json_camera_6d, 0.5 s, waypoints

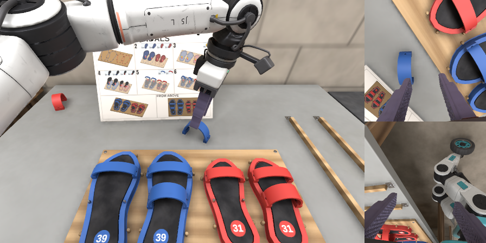R 566 313 150, -57 44 69, -37 61 -70, 103. L 46 -12 480, -19 69 70, -41 59 -70, 50. Base. Camera 436, 0 -75 -66
{"right": {"position": [0.566, 0.313, 0.150], "rotation": [0.735, 0.653, 0.185, -0.370, 0.614, -0.698], "gripper": 0.103}, "left": {"position": [0.046, -0.012, 0.480], "rotation": [0.892, 0.420, -0.166, -0.408, 0.592, -0.695], "gripper": 0.050}, "base": [0.000, 0.000, 0.000]}

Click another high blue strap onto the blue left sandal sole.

{"right": {"position": [0.566, 0.313, 0.150], "rotation": [0.734, 0.653, 0.186, -0.370, 0.614, -0.698], "gripper": 0.103}, "left": {"position": [0.062, -0.038, 0.514], "rotation": [0.837, 0.512, -0.194, -0.501, 0.575, -0.647], "gripper": 0.050}, "base": [0.000, 0.000, 0.000]}
